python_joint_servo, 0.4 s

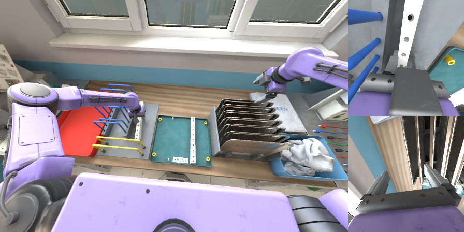R joints 149 57 27 102 -53 -72 -41, 553 -368 1115, 31 -1 -95, -95 1 -31, 94. L joints 100 43 42 93 -67 -58 68, 498 269 841, 0 0 -100, 13 -99 0, 40. Torso joints 830. Base. Head 5 58. Camera 118 6 1531, 53 5 -85, 9 -100 0
right.servo_j([2.596, 1.001, 0.477, 1.776, -0.928, -1.255, -0.721])
right.gripper.move(0.094)
left.servo_j([1.754, 0.746, 0.737, 1.631, -1.170, -1.008, 1.179])
left.gripper.move(0.040)
torso.move(0.830)
base.move(0.000, 0.000, 0.000)
head.move(0.087, 1.012)

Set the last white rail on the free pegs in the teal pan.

right.servo_j([2.596, 1.001, 0.477, 1.775, -0.927, -1.257, -0.722])
left.servo_j([1.760, 0.744, 0.729, 1.639, -1.183, -0.995, 1.189])
left.gripper.move(0.000)
